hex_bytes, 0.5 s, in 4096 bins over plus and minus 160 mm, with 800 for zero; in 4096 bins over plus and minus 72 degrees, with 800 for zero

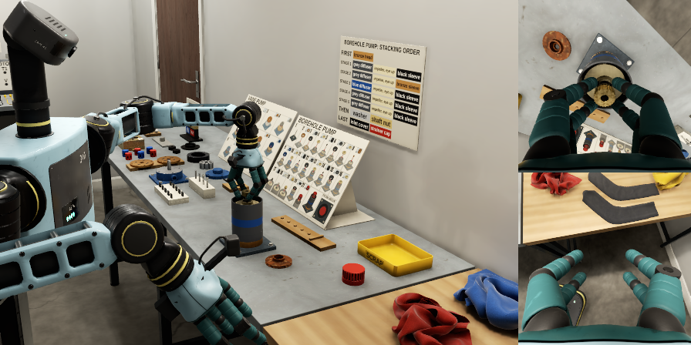R -24 467 725, 62 77 18, 27 0 -96, 56, tips 19 -36 131, 19 36 131, -19 36 131, -19 -36 131. L -31 547 1539, 0 100 0, -87 0 49, 18, tips 19 17 131, 19 -17 131, -19 -18 131, -19 17 131. Base. Camera 708, 0 30 95, 100 0 0

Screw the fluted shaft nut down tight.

8008008008008008007D58008008008008008008008008008008008008047FE7FB7FD80284BFBA8007CA7FC80084E80080085B8008007927FA800800800
